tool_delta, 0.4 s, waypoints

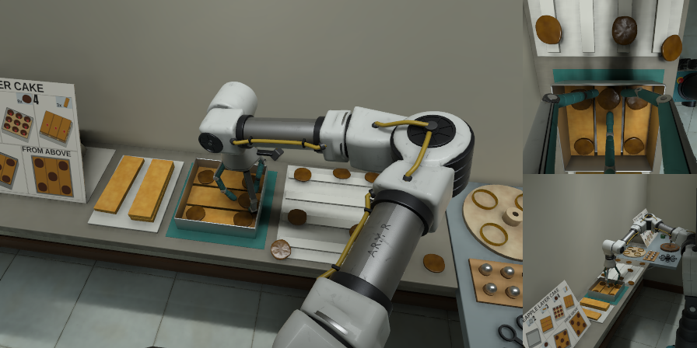R -51 777 572, 4 100 -1, -63 2 -78, 50, tips 0 -32 200, 27 16 200, -27 16 200. Base. Camera 1610, -1 77 64, 100 2 0

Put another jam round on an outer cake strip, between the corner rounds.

R502485461500499507508t500496500i504502500m496502500
